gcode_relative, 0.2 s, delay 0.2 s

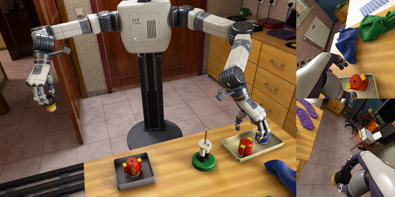R 617 -374 259, 0 0 -100, 99 -10 0, 33, tips 15 23 124, 23 70 125, 7 71 124, -10 43 56, -22 42 50. L 693 407 118, 0 1 -100, -69 -72 -1, 68, tips 15 -5 124, 24 -88 125, 6 -88 125, -10 -40 66, -21 -39 59. Base. Camera 1350 92 697, -85 -7 -53, -4 100 -7

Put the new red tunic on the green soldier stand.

T1 G91 G1 X0.0 Y0.0 Z0.0 A0.0 B0.0 C0.0 S17.5
T2 G91 G1 X-0.3 Y0.6 Z-21.4 A0.0 B0.0 C0.0 S63.4
T2 M100 (thumb) -0.1 -5.0 0.0
T2 M100 (index) 0.0 1.6 0.0
T2 M100 (middle) 0.0 1.7 0.0
